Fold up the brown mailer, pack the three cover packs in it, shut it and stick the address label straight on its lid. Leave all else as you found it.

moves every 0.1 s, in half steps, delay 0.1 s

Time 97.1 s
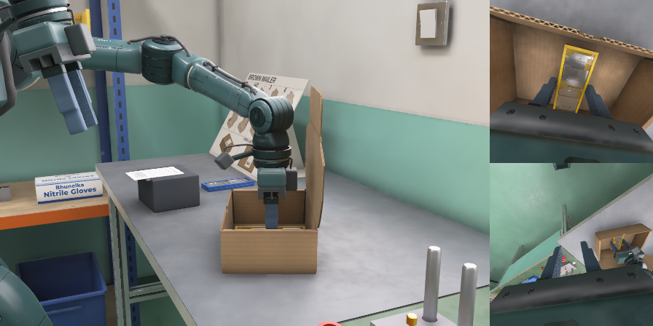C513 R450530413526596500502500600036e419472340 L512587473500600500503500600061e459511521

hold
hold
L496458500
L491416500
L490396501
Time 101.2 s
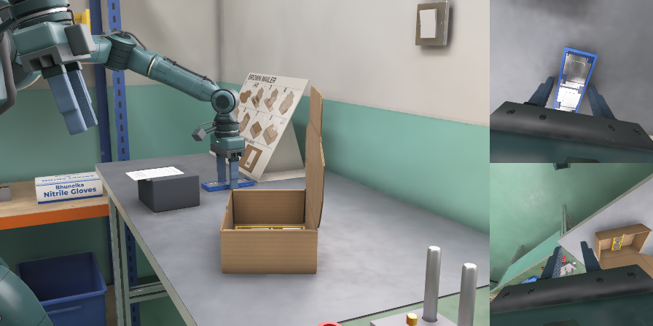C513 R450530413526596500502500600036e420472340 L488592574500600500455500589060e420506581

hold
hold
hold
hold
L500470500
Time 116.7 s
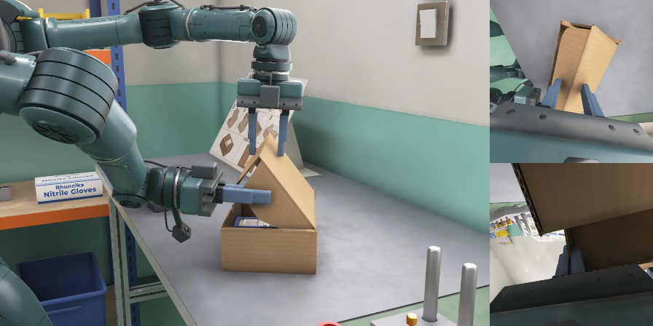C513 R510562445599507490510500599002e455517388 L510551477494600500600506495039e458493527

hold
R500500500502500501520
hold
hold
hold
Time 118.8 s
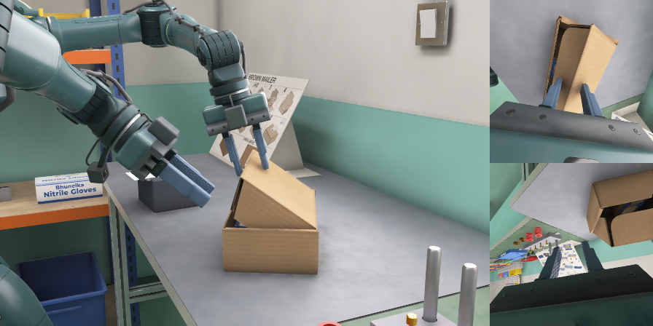C513 R487556424574567496505500600040e444498355 L504559478528596499596472496037e454493542

L490528501498500474500
L493528501498500474500
L493528501498500474500
L495528502498498474500
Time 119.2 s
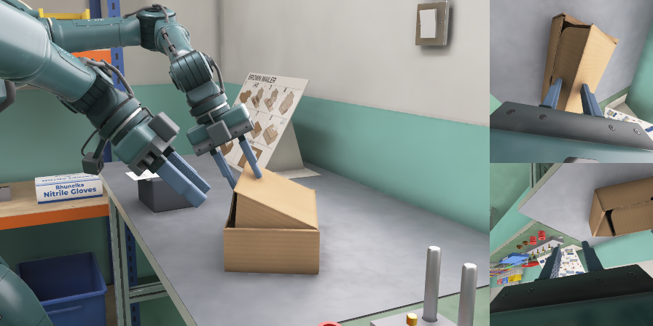C513 R486556423571571497504500600040e441496352 L501564478546589498589454496037e453494546

L495524502498498483509
L493514501498500503500e500500500
L493506501500500521515
L493502501501500528500
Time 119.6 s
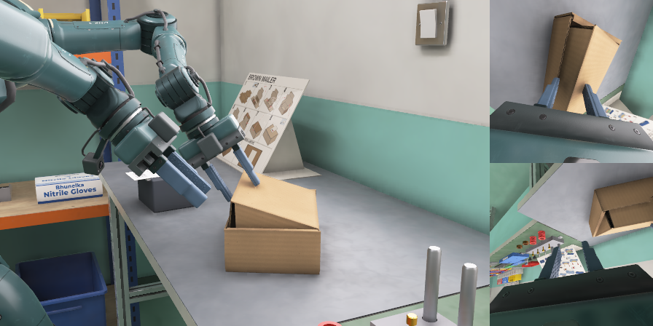C513 R487556423571571497504500600040e441496352 L500568478550586498586450496050e452497547

L491500500502500529507
L488500500502500529500
L488502500501500528507
L484510500500500525500
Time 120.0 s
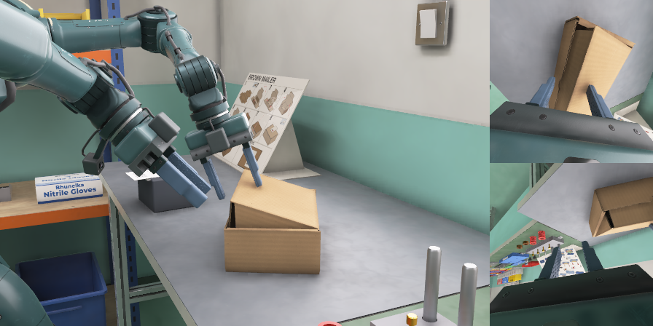C513 R487556423571571497504500600040e441496352 L498568478531595499595469496065e453495545

L486518501500500521500
L487524499501500514500
L488528500500500512500
L486538501
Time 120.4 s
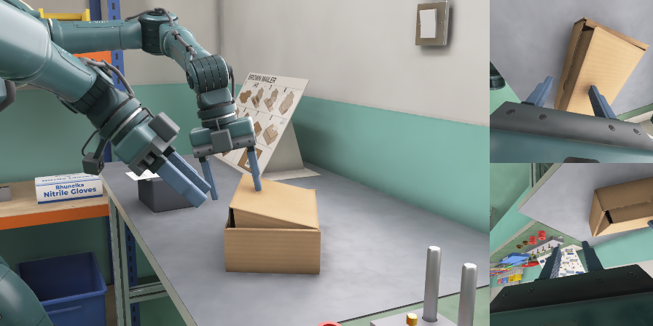C513 R486556423571571497504500600040e441496352 L497569478521598499598479496069e454497543

L486548501
L486558501
Re499500502 L486564501e506524490
hold
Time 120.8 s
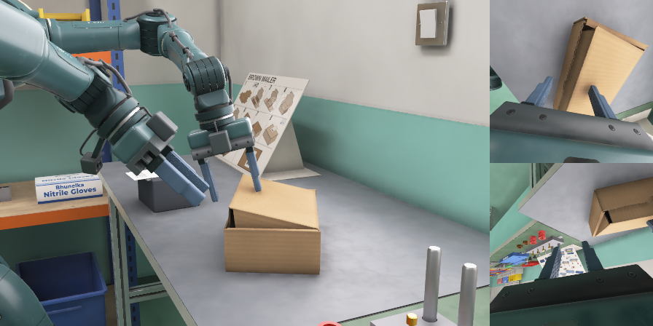C513 R486556423571570497504500600040e441496352 L497570478525597499597475497069e454497543

hold
R507502499
hold
hold
hold
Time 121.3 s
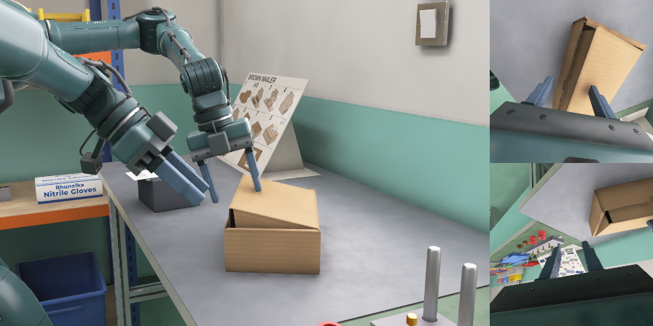C513 R486556423571570497504500600040e441496352 L497570478527596499596473497069e454496543

R509504500
R512506500
hold
hold
hold
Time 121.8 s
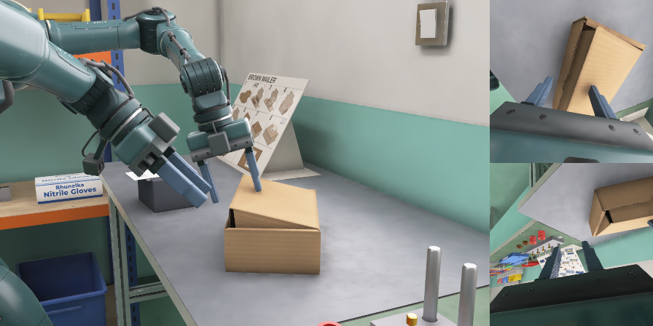C513 R487556422571570497504500600040e441496352 L497570478527596499596473497069e454496543

L487530502
L492500502
L497482501500506516500
L502468501501508507500
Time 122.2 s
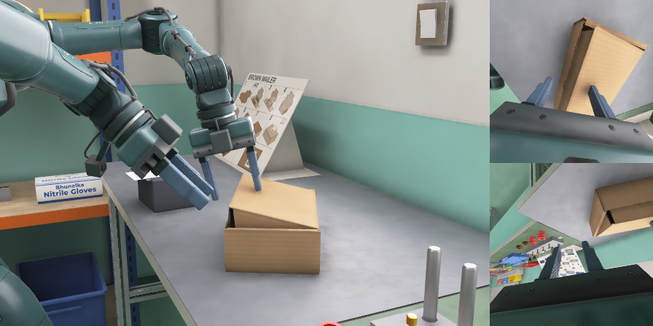C513 R488557422571571497504500600040e441497352 L497569478521598499598479496068e454496543

L507460499499508502500
L507464499498508499500
L504478500
L502492501501502498503
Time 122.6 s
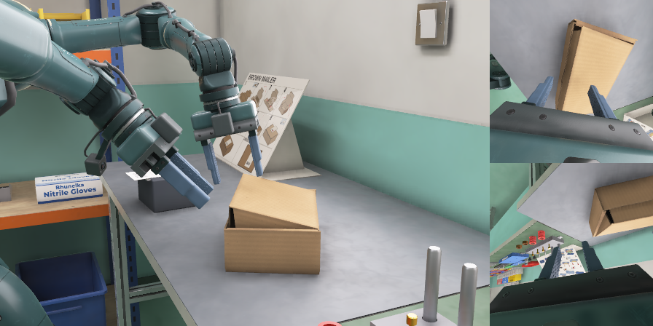C513 R487556422571571497504500600040e441496352 L498562478520598498597479490067e453494544

hold
L500502500500500500500
hold
hold
R511514522499490502486 L500508504499500486495
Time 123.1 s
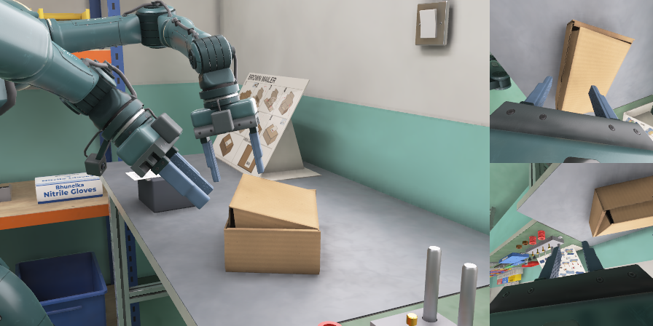C513 R487556422571571497504500600040e441496352 L498561478521598498597479490070e453493544

R520528543500482504472 L498514508498498471491e489496524
R524532552500478504500 L496518511498498467500e487496527
R525532550501478503460 L498516508496500466496
R527532550501478503500 L502520505496500466500
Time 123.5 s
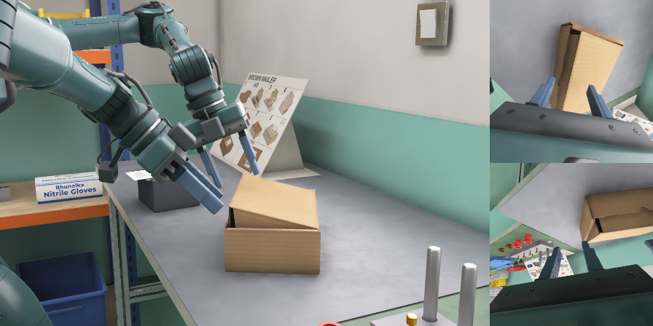C513 R492562431569573505492501600040e444498356 L497564480539592497591460491058e451492548

R527534550501478503500 L504520505497500469494
R529538546501478503500 L509520500497500480500
R530542537499478502500e512514527 L512520500499500490500
R521538521500486500500 L510514499
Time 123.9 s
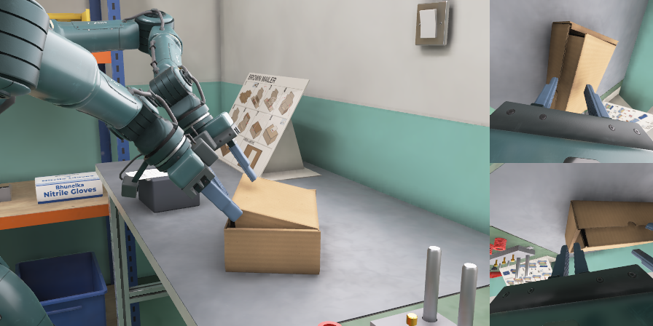C513 R498570441565574516476500597006e448502362 L499568480556583494582444492051e450496551

R507528508
R499516502
hold
hold
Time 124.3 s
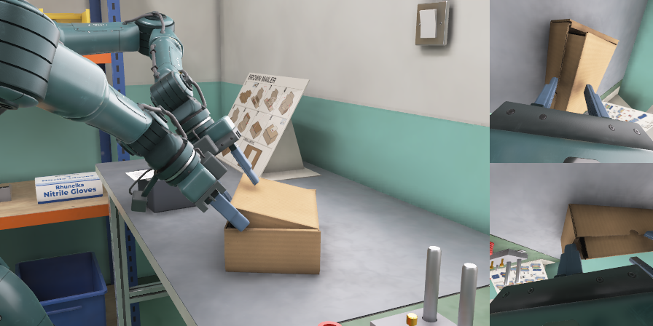C513 R500574442565574519472500596000e449505364 L499569480557582494582443492051e450498550

hold
hold
hold
L502500501
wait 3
L502500501499500497485
L502502501499500493476
L504504500499500486500
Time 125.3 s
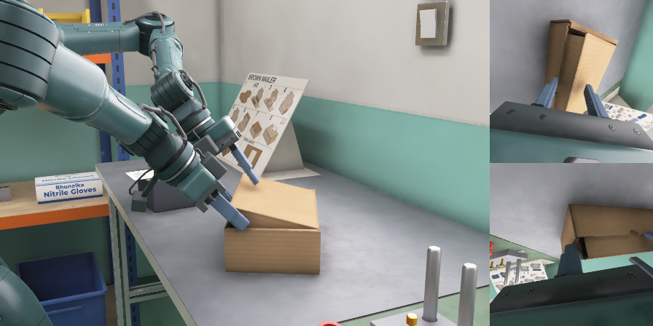C513 R500574443565573519472500596000e449505364 L500569480557582494581442492046e450498551

L504502500498500478486
L504500500498500478500e500510500
L507502499500500484500
hold
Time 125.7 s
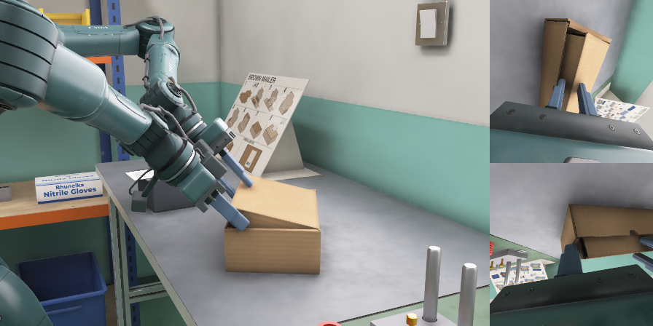C513 R500574442565573519472500596000e449505364 L500569480567574493573432493025e450500551

L507500499498500499497
L507490499500500509496
L510480499502500517509
L513474498502500522500
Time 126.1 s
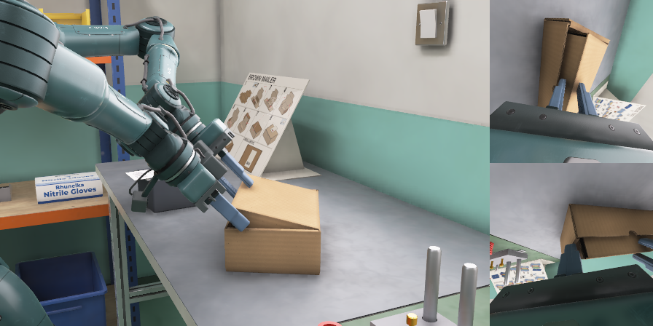C513 R500574443565573519472500596000e449505364 L500568480568573493573432493021e450500551

L512478500501500519500
hold
L503496499501500503500
hold
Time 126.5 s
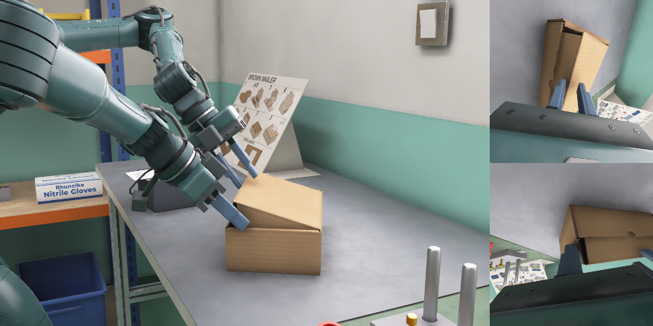C513 R500574443565573519472500596000e449505364 L502564480558581494581441492023e450495550

hold
R500500500500500500500
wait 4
L500498500501500503500
L503494499499500506500
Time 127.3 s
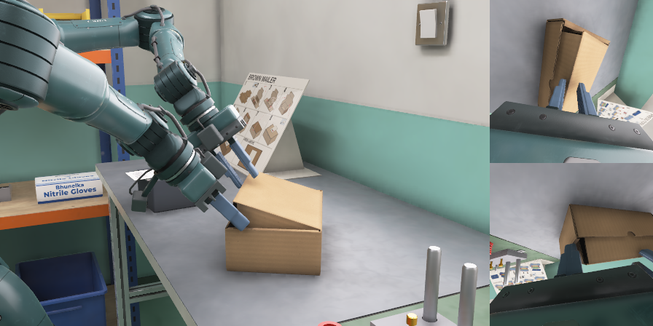C513 R500574443565573519472500596000e449505364 L502564480558581495581442492023e450495550

L507486499499498513500
L510480499503498520500
L513476498503500523500
L513478498503500524500
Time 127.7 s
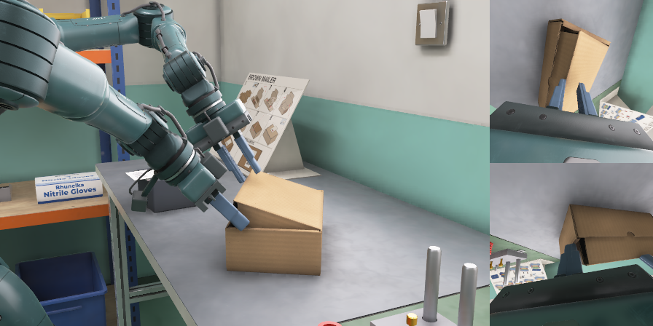C513 R500574443565573519472500596000e449505364 L503561480550586496586449492023e451492549

L513476501503500524500
L514478499503500524500
L516478500503500524500
L517480498503500524500
